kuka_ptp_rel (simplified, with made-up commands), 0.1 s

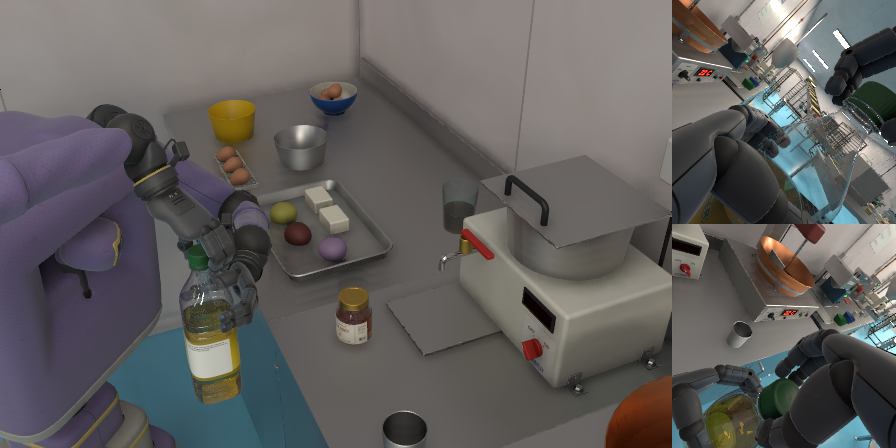R joints 137 16 -102 103 -88 88 -81, 467 -40 343, 0 1 -100, 96 -27 -1, 46, tips 17 10 105, 26 71 107, 7 71 107. L joints 48 27 -49 110 81 -27 63, 466 -42 248, -32 -95 0, -95 32 0, 77, tips 16 12 104, 26 -81 108, 7 -81 108. Torso joints 347. Camera 1016 -771 978, -35 76 -55, 92 39 -4

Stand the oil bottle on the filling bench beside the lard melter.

R: GRIP(37.3)
R: SET_index({index_x 0.0, index_y -1.2, index_z 0.0})
R: SET_middle({middle_x 0.0, middle_y -1.2, middle_z 0.0})
L: GRIP(62.1)
